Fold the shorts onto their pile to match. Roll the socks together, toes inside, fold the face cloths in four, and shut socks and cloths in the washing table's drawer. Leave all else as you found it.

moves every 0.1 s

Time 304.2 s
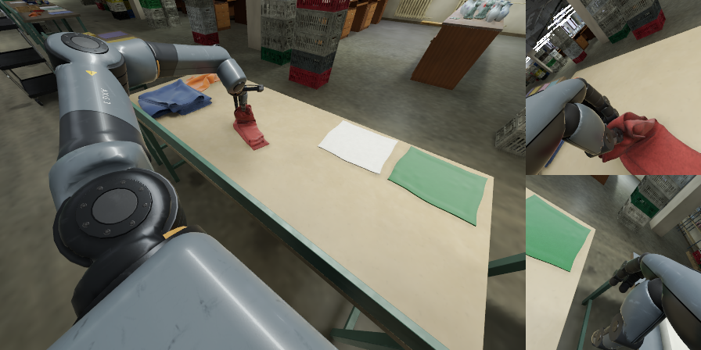C550 R649577269500600500584500554070t517504623i527590625m506590624r484590621e610524169 L482599431499599516506516401000t517460622i524444624m506444625r487449621e429529332 E538550

L502469496503496500500
L504469495503496500500r500501500
L505470493503497501500m500512495
L505471491503497501500
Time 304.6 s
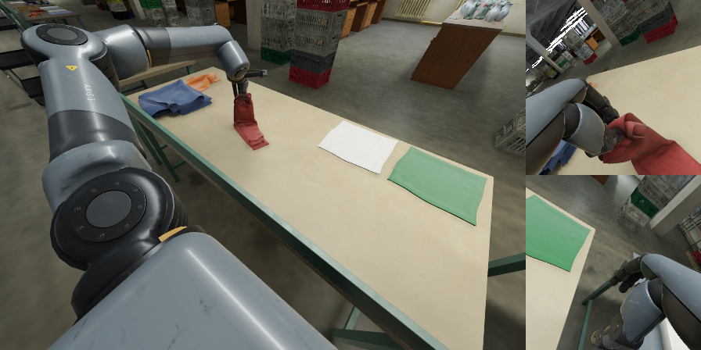C550 R649577269500600500584500554070t517504623i527590625m506590624r484590621e610524169 L483586429497598521511521403000t517460622i524444624m506444625r487450621e427526330 E538550

L506472490503496500500
L506475489503497500500t505468484m500512494
L507476488503498501500
L504484491502498501500
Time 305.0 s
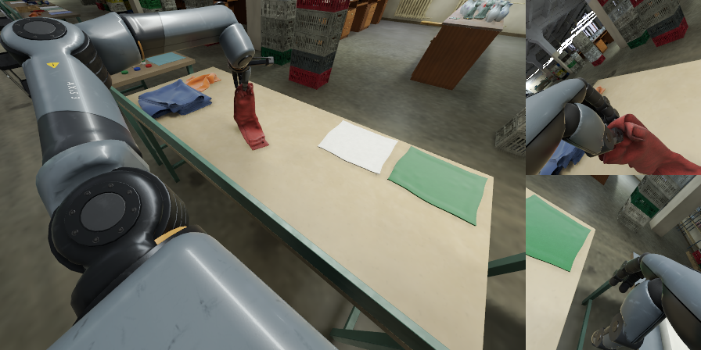C550 R649577269500600500584500554070t517504623i527590625m506590624r484590621e610524169 L486574424496597525515526405000t517460622i524444624m506444625r487450621e425524328 E538550

Li498521491r500501500
L500499500m500513494
hold
Li498521490
